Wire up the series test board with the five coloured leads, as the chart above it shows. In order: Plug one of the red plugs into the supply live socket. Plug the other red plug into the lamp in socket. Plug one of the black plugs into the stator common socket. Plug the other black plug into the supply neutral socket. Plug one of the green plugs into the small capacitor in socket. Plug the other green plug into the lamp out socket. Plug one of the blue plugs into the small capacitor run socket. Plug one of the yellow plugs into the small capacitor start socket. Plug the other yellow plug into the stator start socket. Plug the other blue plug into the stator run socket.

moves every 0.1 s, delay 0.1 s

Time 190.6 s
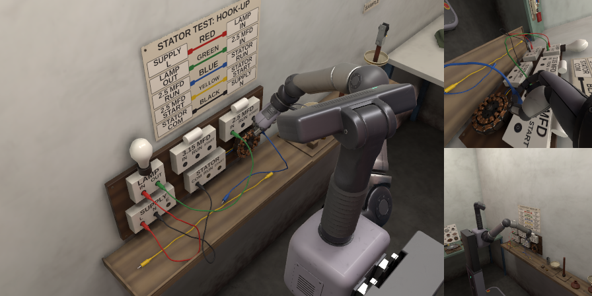C544 R524743517479592535427509432002t516529590i516548592m505538552r492536547e581661466

R484502503501492501500t501511494i502489493e488510508
R492501502501496501500t502513493i502487492
Rt501509496i501491495
Rt500507497i501493496
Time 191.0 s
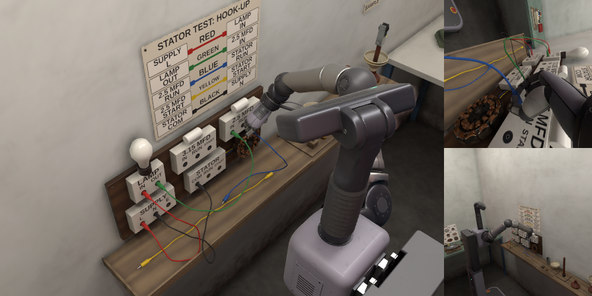C544 R520744518476591533433509427002t516529590i515548592m505538552r492536547e578663468

Rt500507497
hold
R500499499
hold
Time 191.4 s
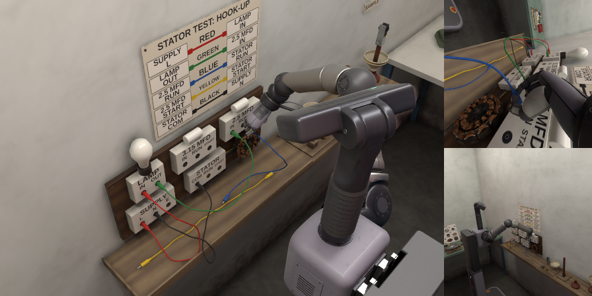C544 R520744518476591533433509427002t515529590i515548592m505538552r492536547e578663468

hold
R499499500498501498500
R498499501497502496500
R496500503494504494500
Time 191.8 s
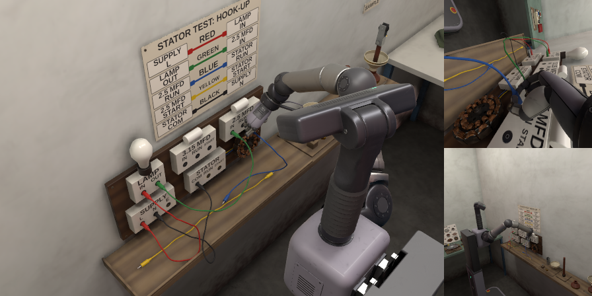C544 R520744518477592532432509427002t515529590i515548592m505538552r492536547e577664469

R495500505493505493500
R495500505495504494500
R495500504
R496499502
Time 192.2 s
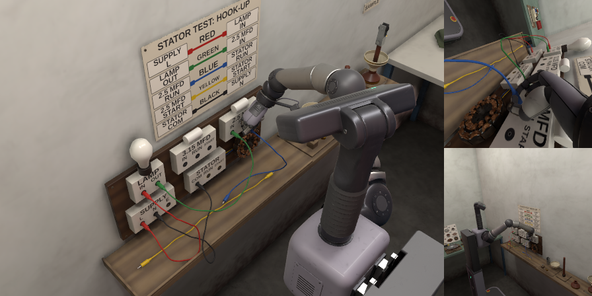C544 R519744520485595527430509430002t515529590i515548592m505538552r492536547e571665469

R498499501
hold
hold
hold
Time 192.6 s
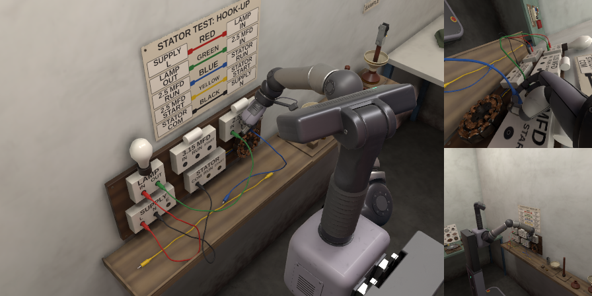C544 R518744520485595527430509430002t515529590i515548592m505538552r492536547e571666470

hold
Rt501509496i502491495
Rt501508496i502492495
R499499500
hold
R499500500
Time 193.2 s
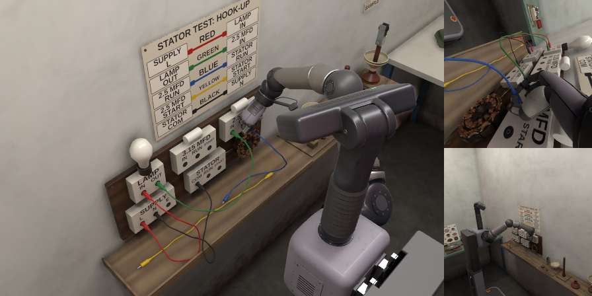C544 R518744521485595527429509430002t516529590i516548592m505538552r492536547e571666470

R498500500
R497500500i501491495
R496499500t501511495i501489494
R496499501t500512494i501488493
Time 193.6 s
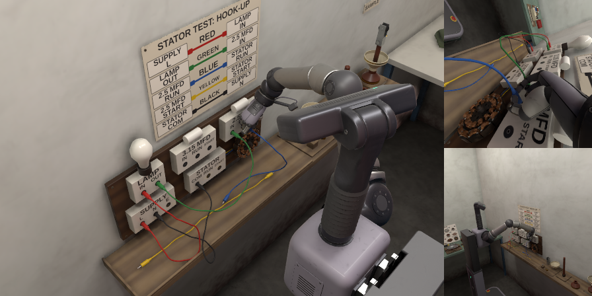C544 R518744521485595527429509430002t516529590i517548591m505538552r492536547e570666470

R497499502t500514492i501486491
Rt501516491i502485490
R498500501t502517490i503484489
hold
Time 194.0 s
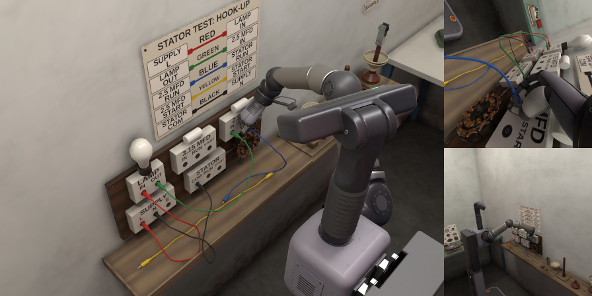C544 R517744521485595527430509430002t516529590i516548592m505538552r492536547e570667470

R498499500500500500500t502517490
hold
hold
hold
R500499499t501514492i503486491
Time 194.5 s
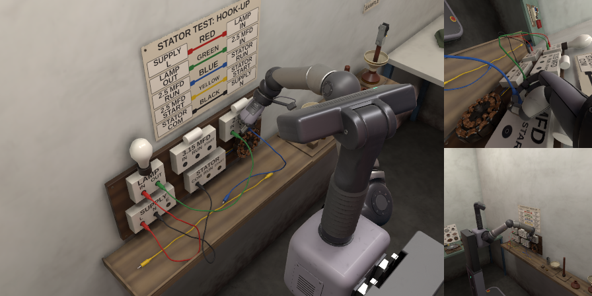C544 R517744521485595527430509429001t516529590i515548592m505538552r492536547e570667470

R501499498t500505497i501494497
Rt500499500i500501500
R501499498t500498500i500502500
R501499498t500497500i499503500
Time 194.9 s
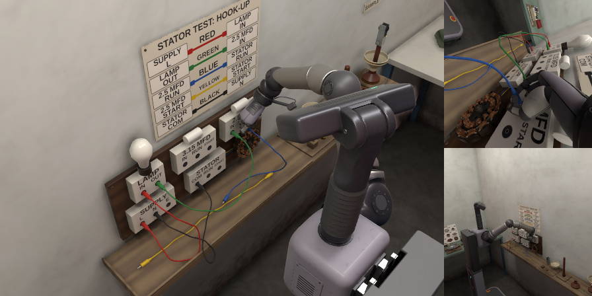C544 R517744521485595527430509430004t515528590i515549592m505538552r492536547e570667470

Rt500496500i499504499
Rt499493500i499507500m500499504r500499503
Rt499496500m500498506r500498505
Rm500500506r500498506
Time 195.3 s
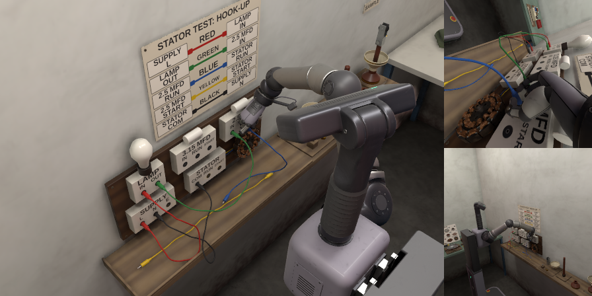C544 R518744521485595527430509430011t515523590i514555592m505538554r492535548e570666470

Rm500500505r500499505
Rm500500504r500500504
Rm500499504
R500499498501500501500t500502500i501497499
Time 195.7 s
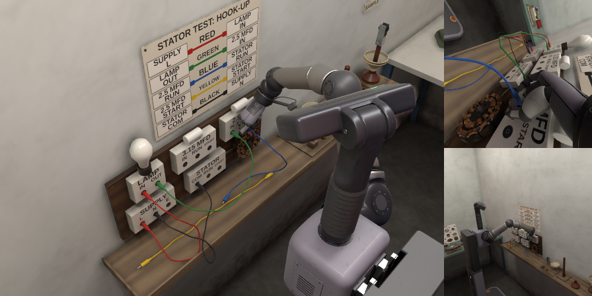C544 R518744521485595527430509430013t514522590i514557592m505537561r492534554e570666470

R500499498503500503500t501508497i502491496m500500499r500500499
R500499498508500507500t500504499i501496498m500501500r500499500
R501499498512500512500t500499501i500502501m500500501r500500501
R501499498516500516500i499504502m500500501r500500501
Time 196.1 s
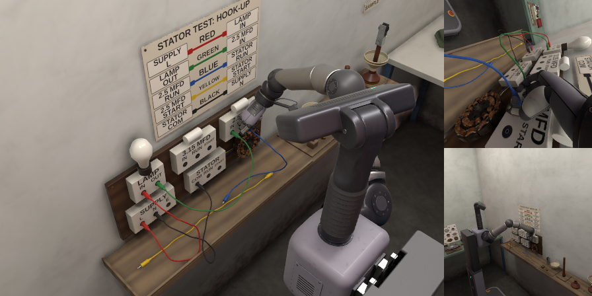C544 R518744521481593532429509430005t515527589i516551589m505537561r492534555e572666470

R501499498518499518500
R501499498519499518500
R501500498519499517500e555522502
R500500498517500515500
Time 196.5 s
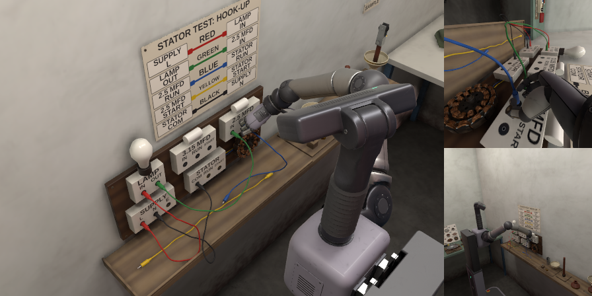C544 R518744522461576551428509432010t515523591i515555591m505537562r492534555e591668470

R500499498513500512500
R499499499509500508500e527522501
hold
R499499499502500502500
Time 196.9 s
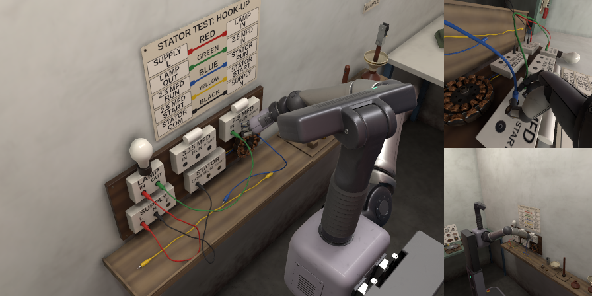C544 R517744522453564560427509433010t515523591i515555591m505537562r492534555e602675470

hold
hold
hold
Rt500504500i500496501
Rt500505500
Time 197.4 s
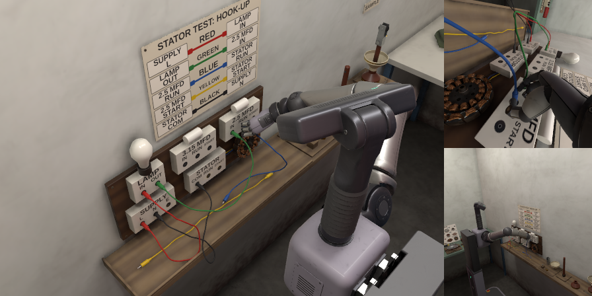C544 R517743522453564561426509433010t515523591i515555591m505537562r492534555e603676470

Ri501495500
Ri501494500
Rt500502500i501494500
Rt500499500i500499500
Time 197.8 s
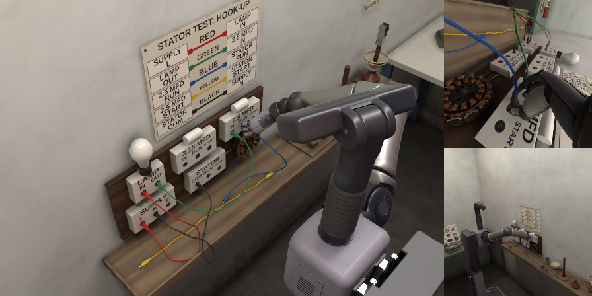C544 R517743522453564561426509433003t515528591i515549592m505537562r492534555e603676470

Rt500502498i500496497r500500499
Rt501507495i501492494m500500497r500500497
Rt501512493i502489492
Ri502489493
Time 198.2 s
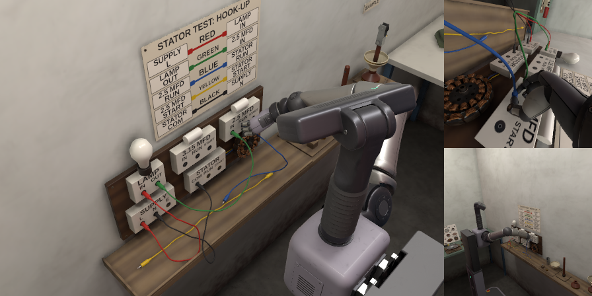C544 R517743522453564561426509433002t515528590i515548592m505537562r492534554e603676470

Rt501512494i502487493m500500497r500500498
Rr500500498
Rm500500497r500500498
Rt503512494m500500497r500500498
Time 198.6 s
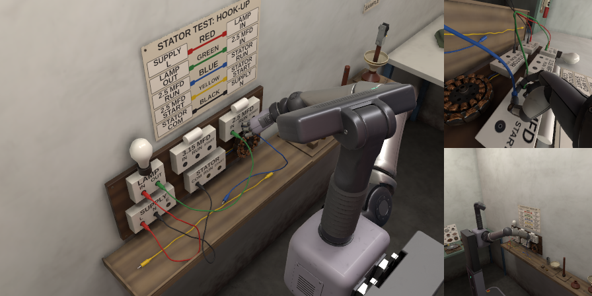C544 R517743522453564560426509433002t514528590i516548592m505537557r492534551e603676470

hold
Rm500500498r500500498
hold
Rt501506497i501493496
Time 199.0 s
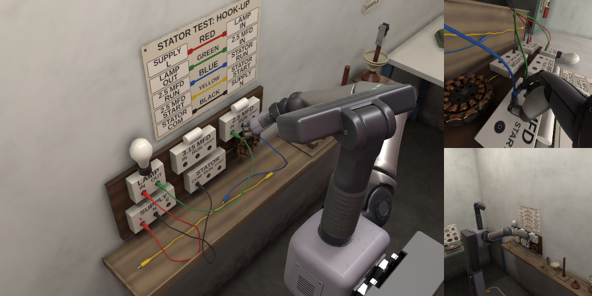C544 R517743521452564560427509433002t514528590i516548592m505537555r492534549e603676470

Rt499500500i500499500m500500501r500500501
Rt500498500i500502500
Rt500497500i500503500
R499500499t500496500i500504500
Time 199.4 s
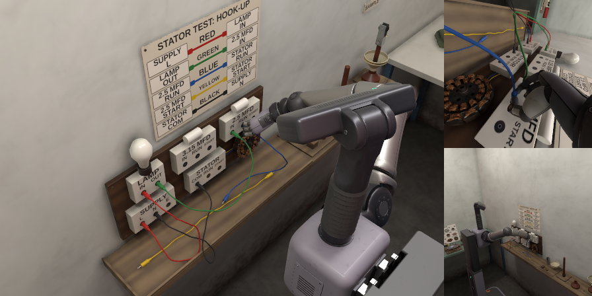C544 R517743522453564561426509433004t514527590i516549592m505537555r492534549e603676470

Ri500504500
Rt500499500i499504500m500500502r500500502
Rm500500504r500500504
Rm500500505r500500504
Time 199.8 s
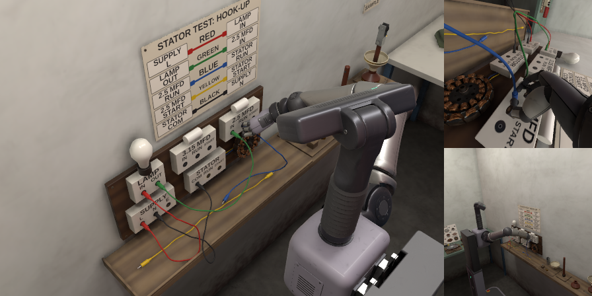C544 R517743522453564561426509433009t514524590i515553592m505537556r492534551e603676470

R500500499t501501500m500500505r500500503
R500501499r500500502
hold
Rm500500501r500500501
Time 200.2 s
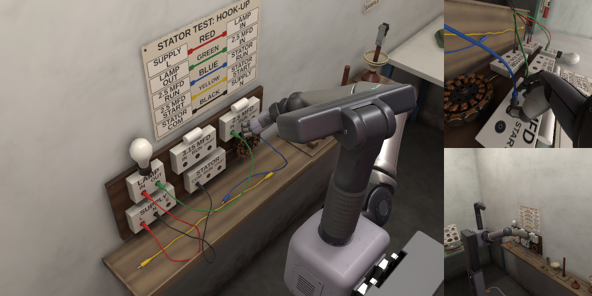C544 R517744522453564561426509433008t514525590i515554592m505537562r492534555e603676470

hold
hold
Rt500504500i501494499
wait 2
Rt500497500i500495500
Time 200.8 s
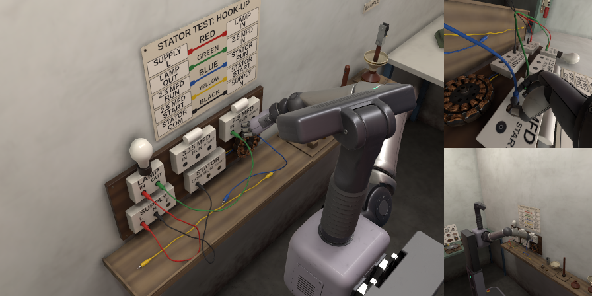C544 R517744522453564561426509433004t515527590i515550592m505536562r492534555e603676470

Rt500500499i500498499
Rt501506496i501494496m500500498r500500498
Rt501512494i502491494m500500497
Rt501512494i502490494r500500497
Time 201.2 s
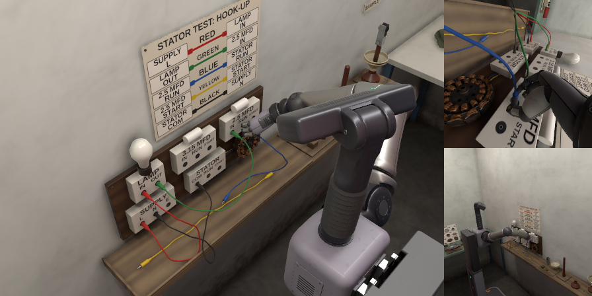C544 R517744522453564561426509433003t515527590i515548591m505536562r492534555e603676470

Rt501512495i502489494m500500497
Ri502488494m500500497r500500498
Rt502512494i502488493r500500498
Rt502512494i500488492m500500497r500500498
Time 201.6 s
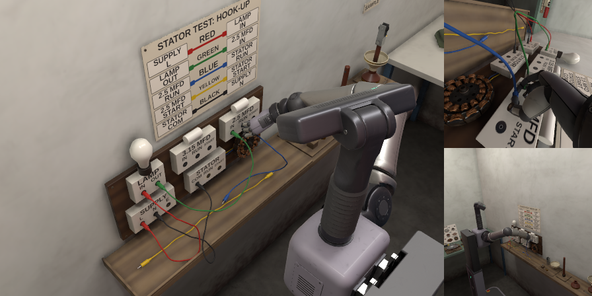C544 R517744522453564561426509433002t514528590i518548592m505537557r492534552e603676470

hold
Rm500500498r500500498
Rm500500498
hold
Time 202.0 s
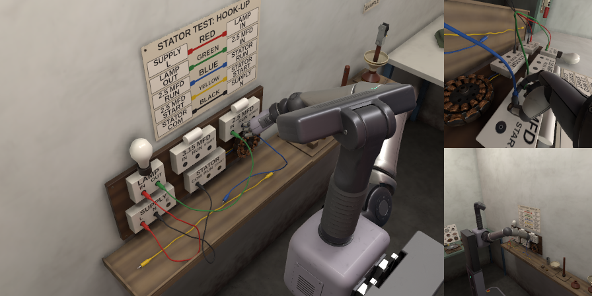C544 R517744522453564561426509433002t515528590i517548592m505537555r492534549e603676470

Rt502514493i501487491m500501498r500501499
R499499500t503519489i502482486
R498498501t503520488i503481485r500501499e502504501
R498497502t504521487i504480485r500501499e502505502
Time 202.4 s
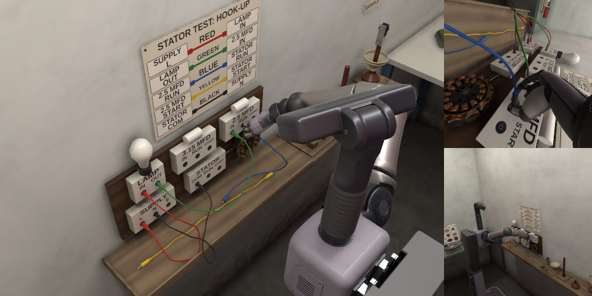C544 R517744522453564560426509433002t514528590i516548592m505538553r492535548e603677470

R497497503e502505502
hold
Rr500501499
hold
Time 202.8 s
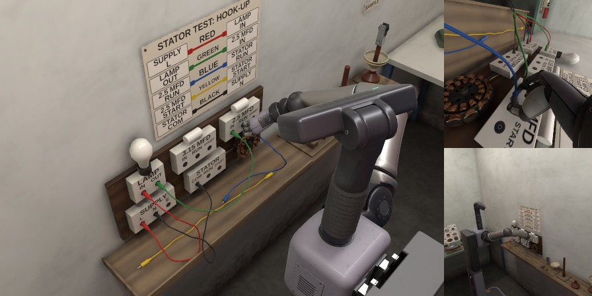C544 R517743522452564560427509433002t516528591i516548592m505538553r492536547e604678471

hold
hold
R498498504t503524483i506478482
R497498505t504529477i507474476
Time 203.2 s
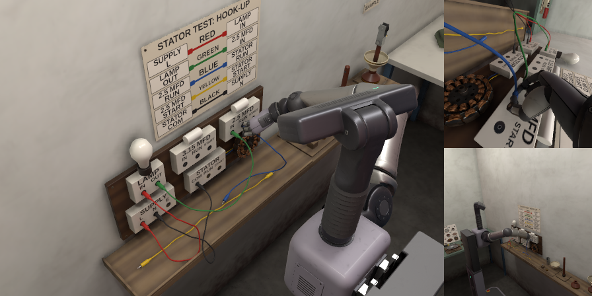C544 R517743522452564560427509432002t516528591i515548592m505538553r492536547e604678471

R496499507t504530475i507474475
R494499509i507473474
R494500510
R494500510
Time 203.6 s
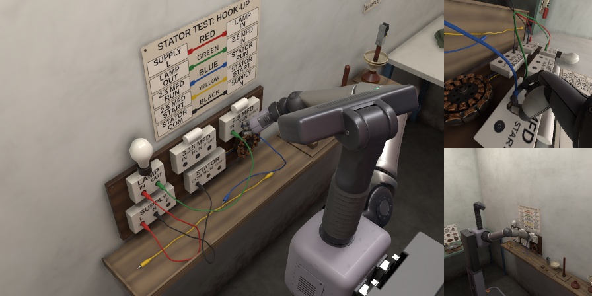C544 R517743522452564560427509432002t516529591i516549592m505538553r492536547e603678471

R495500508
hold
hold
R499499502t502523482i505476482
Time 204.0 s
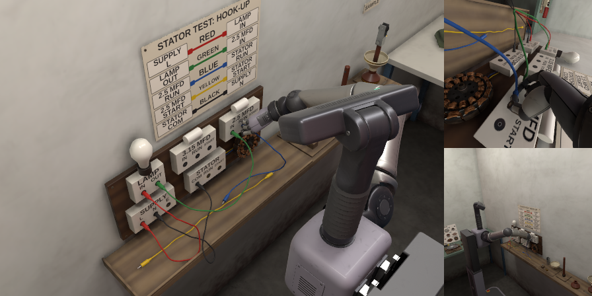C544 R516743523452564560427509432001t516530591i516550591m505538553r492536547e602678471

R501499498t500509495i501490495
R501499497t500499500i500501500
Rt500498500i500502500
Rt500497500i500504500
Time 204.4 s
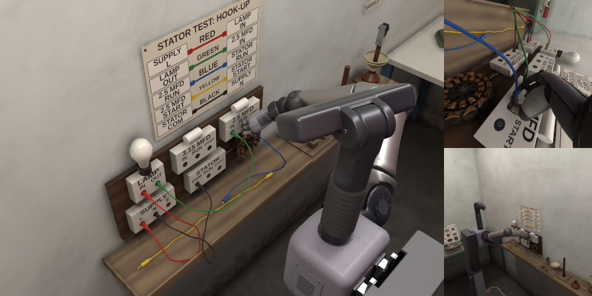C544 R516743523452564560427509433002t516529591i515550591m505538553r492536547e603678471

Rt501496500i500504500
Rt499492500i499507500m500499504r500499504
Rt499494500i499504500m500500505r500497505
Rm500500505r500498506
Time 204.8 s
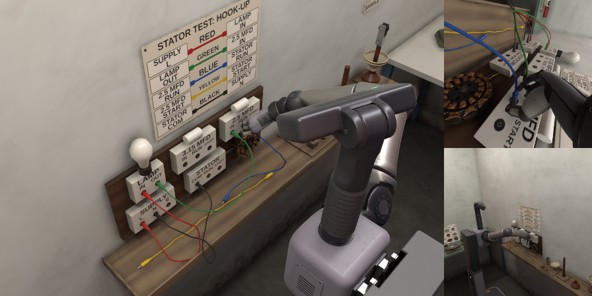C544 R517743523453564561426509433013t516522591i515557592m505537556r492535550e604678471

Rt499500500m500500505r500499505
Rm500500504r500500504
Rm500499504
Re506507500
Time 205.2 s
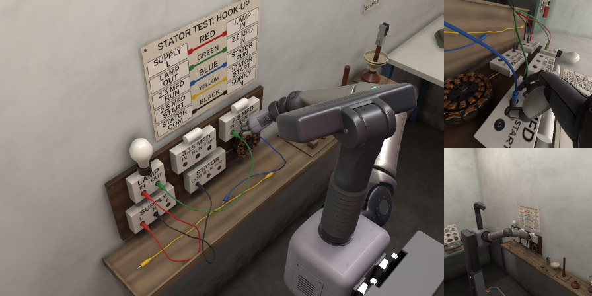C544 R517743523453564561426509433013t515522591i514557592m505537561r492534555e604678471

Re509513501
Re512518501
Re513520501
Re512521501
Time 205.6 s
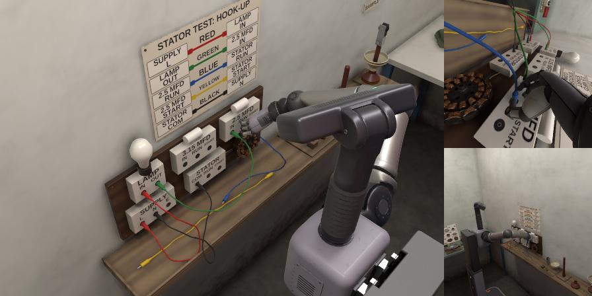C544 R517743523452564561426509433012t515522591i514557592m505536562r492534555e606681471

Re511521501
Re510522501
Re509523501
Re508524501
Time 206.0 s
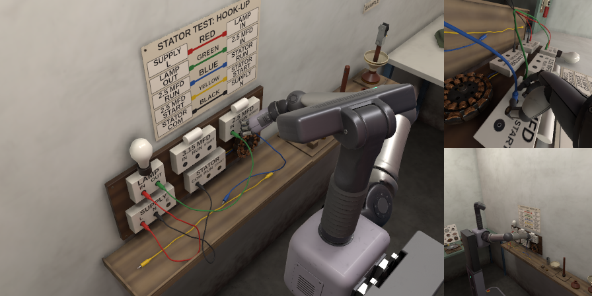C544 R517743522453564560426509433012t515522591i514557592m505536562r492534555e610690471

Re507520500
Re506519500
Re506517499
Re504516500
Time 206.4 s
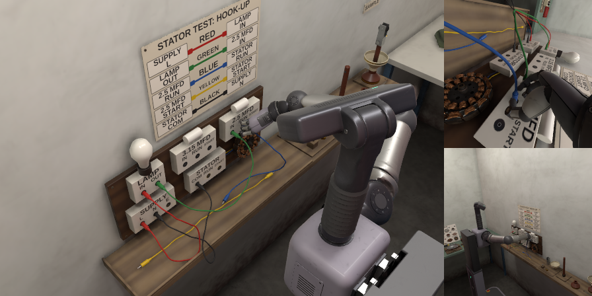C544 R517743523453564561426509433012t515522591i514557592m505536562r492534555e612696472

Re503514500
Re503512500
Re503512500
hold
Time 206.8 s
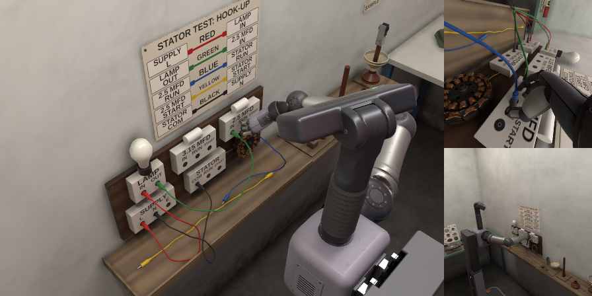C544 R517743523453564561426509433012t515522591i514557592m505536562r492534555e613701471

hold
hold
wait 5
R500496498i500499500
R502493495t500509497i501492497m500500499r500500499
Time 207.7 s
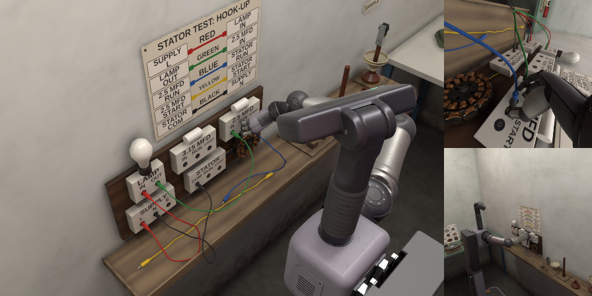C544 R517743523453564561426509433012t515522591i514557592m505536562r492534555e613702471

R508486488t500502500i500497500m500501500r500500501
R516481479t501511496i502490496m500500499r500500499
R530481469499504503500t500498501i500502502m500500501r500500501e537511472
R542487462497509506500
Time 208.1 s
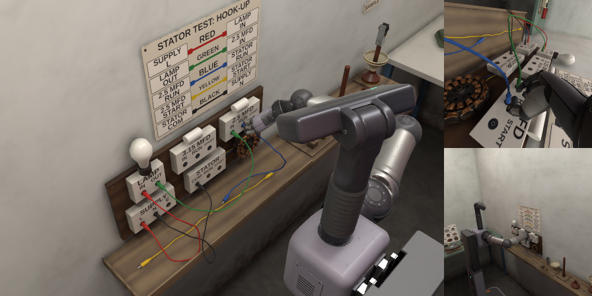C544 R521738517453564561426509433000t515530589i516549589m505536562r492534555e620703467

R552498458495517511500i499505502
R555510459494523513500e555503433
R546524465494527512500e533434447
R534534473495529509500
